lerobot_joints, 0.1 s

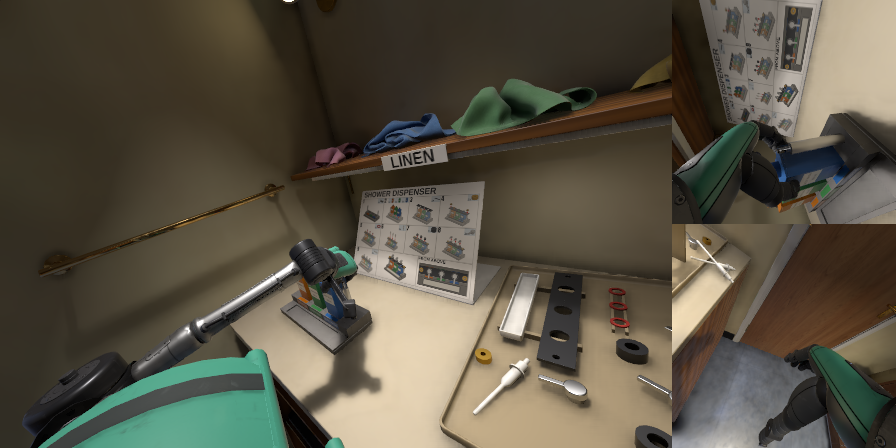R joints 37 55 -10 144 47 -101 47, 447 -217 93, 0 0 -100, 100 1 0, 96, tips 15 -12 123, 21 106 124, 4 106 125, -13 107 122, -28 104 102. L joints 120 130 -96 129 37 -68 2, 327 651 125, -17 71 -68, -97 -24 0, 45, tips 15 -18 124, 23 -77 125, 6 -78 125, -10 -42 56, -22 -42 51. Torso joints 122. Base. Head 67 9. Camera 176 86 438, 32 91 -27, 88 -39 -27
{"right_j1.pos": 36.9, "right_j2.pos": 54.9, "right_j3.pos": -9.7, "right_j4.pos": 144.1, "right_j5.pos": 47.4, "right_j6.pos": -101.0, "right_j7.pos": 46.9, "right_grip.pos": 100, "right_thumb_x.pos": 15.0, "right_thumb_y.pos": -12.0, "right_thumb_z.pos": 123.1, "right_index_x.pos": 21.1, "right_index_y.pos": 105.6, "right_index_z.pos": 124.2, "right_middle_x.pos": 4.0, "right_middle_y.pos": 106.3, "right_middle_z.pos": 125.3, "right_ring_x.pos": -12.5, "right_ring_y.pos": 106.7, "right_ring_z.pos": 121.6, "right_little_x.pos": -28.1, "right_little_y.pos": 104.4, "right_little_z.pos": 102.2, "left_j1.pos": 120.5, "left_j2.pos": 130.4, "left_j3.pos": -95.9, "left_j4.pos": 129.3, "left_j5.pos": 36.8, "left_j6.pos": -68.1, "left_j7.pos": 2.4, "left_grip.pos": 47, "left_thumb_x.pos": 15.2, "left_thumb_y.pos": -17.8, "left_thumb_z.pos": 124.3, "left_index_x.pos": 23.3, "left_index_y.pos": -77.4, "left_index_z.pos": 125.3, "left_middle_x.pos": 6.3, "left_middle_y.pos": -77.6, "left_middle_z.pos": 125.1, "left_ring_x.pos": -10.4, "left_ring_y.pos": -42.1, "left_ring_z.pos": 56.1, "left_little_x.pos": -21.9, "left_little_y.pos": -41.9, "left_little_z.pos": 50.8, "t1.pos": 121.9, "forward.pos": 0.0, "left.pos": 0.0, "turn_left.pos": 0.0, "pan.pos": 67.0, "tilt.pos": 9.5}

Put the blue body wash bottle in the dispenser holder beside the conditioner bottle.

{"right_j1.pos": 36.8, "right_j2.pos": 54.9, "right_j3.pos": -9.7, "right_j4.pos": 144.1, "right_j5.pos": 47.4, "right_j6.pos": -101.0, "right_j7.pos": 46.9, "right_grip.pos": 100, "right_thumb_x.pos": 14.9, "right_thumb_y.pos": -12.0, "right_thumb_z.pos": 123.1, "right_index_x.pos": 21.1, "right_index_y.pos": 105.6, "right_index_z.pos": 124.3, "right_middle_x.pos": 3.9, "right_middle_y.pos": 106.3, "right_middle_z.pos": 125.3, "right_ring_x.pos": -12.6, "right_ring_y.pos": 106.7, "right_ring_z.pos": 121.6, "right_little_x.pos": -28.1, "right_little_y.pos": 104.3, "right_little_z.pos": 102.2, "left_j1.pos": 121.4, "left_j2.pos": 130.7, "left_j3.pos": -97.7, "left_j4.pos": 129.3, "left_j5.pos": 35.5, "left_j6.pos": -67.7, "left_j7.pos": 2.6, "left_grip.pos": 31, "left_thumb_x.pos": 16.4, "left_thumb_y.pos": -38.6, "left_thumb_z.pos": 120.1, "left_index_x.pos": 22.4, "left_index_y.pos": -65.5, "left_index_z.pos": 123.4, "left_middle_x.pos": 6.0, "left_middle_y.pos": -67.8, "left_middle_z.pos": 122.9, "left_ring_x.pos": -10.1, "left_ring_y.pos": -41.9, "left_ring_z.pos": 56.4, "left_little_x.pos": -21.2, "left_little_y.pos": -41.1, "left_little_z.pos": 51.2, "t1.pos": 122.1, "forward.pos": 0.0, "left.pos": -0.1, "turn_left.pos": 0.0, "pan.pos": 66.9, "tilt.pos": 9.5}
